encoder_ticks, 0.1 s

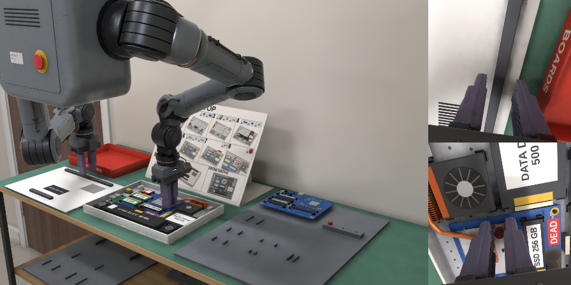R joints 67 5 -111 90 -66 -23 83, 328 15 36, 0 0 -100, -100 -3 0, 16. L joints -1 -6 41 102 -30 -98 -101, 345 433 42, 0 0 -100, 100 1 0, 31. Torso joints 533. Base. Camera -691 -1025 671, 73 62 -30, 64 -77 -2
2810,2108,782,3073,1291,1788,2989,16,2034,1974,2517,3211,1705,931,895,31,533,0,0,2048

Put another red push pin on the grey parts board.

2810,2106,782,3070,1291,1789,2988,0,2034,1974,2517,3211,1705,931,895,31,533,0,0,2048
